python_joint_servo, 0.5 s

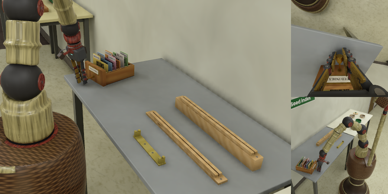R joints -22 19 28 100 -15 26 54, 571 188 32, 17 -5 -98, 31 95 0, 21. Torso joints 212. Base. Camera -656 -765 775, 79 39 -48, 46 -89 4
arm.servo_j([-0.388, 0.332, 0.483, 1.737, -0.260, 0.457, 0.934])
arm.gripper.move(0.021)
torso.move(0.212)
base.move(0.000, 0.000, 0.000)

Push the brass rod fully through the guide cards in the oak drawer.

arm.servo_j([-0.376, 0.346, 0.476, 1.720, -0.253, 0.465, 0.915])
arm.gripper.move(0.000)
